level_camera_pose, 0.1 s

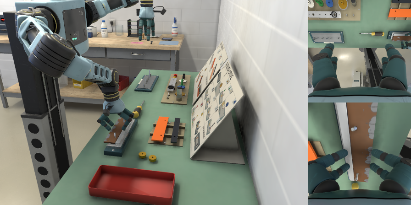R -146 535 917, 12 99 -2, -98 12 17, 46, tips 19 -31 115, 19 31 115, -19 31 115, -19 -31 115. L -34 222 1275, 0 100 0, -18 0 -98, 112, tips 19 66 131, 19 -66 131, -19 -66 131, -19 66 131. Base. Camera 577, 0 41 91, 100 0 0
R463634479512599498402512517046t500500500i500500500m500500500r500500500 L492556569500600500482500402112t500500500i500500500m500500500r500500500 B500500500

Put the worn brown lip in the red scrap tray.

R463636480512599498402512518037t500504497i500496496m500496496r500504496
